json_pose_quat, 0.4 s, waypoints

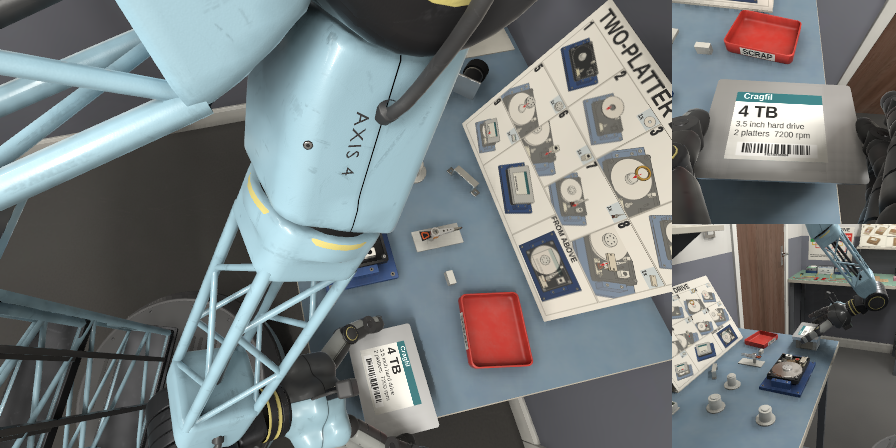R 543 95 65, 78 24 -58, 32 -95 4, 140, tips 0 -84 177, 30 98 175, 0 80 179, -30 101 174. Camera 473 103 658, -4 37 -93, 99 10 -1
{"arm": {"position": [0.543, 0.095, 0.065], "rotation": [0.058, -0.876, -0.151, -0.454], "gripper": 0.140, "thumb": [0.000, -0.084, 0.177], "index": [0.030, 0.098, 0.175], "middle": [0.000, 0.080, 0.179], "ring": [-0.030, 0.101, 0.174]}}

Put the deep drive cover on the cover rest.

{"arm": {"position": [0.543, 0.094, 0.042], "rotation": [0.056, -0.876, -0.150, -0.456], "gripper": 0.126, "thumb": [0.000, -0.063, 0.181], "middle": [0.000, 0.046, 0.182], "ring": [-0.030, 0.098, 0.175]}}
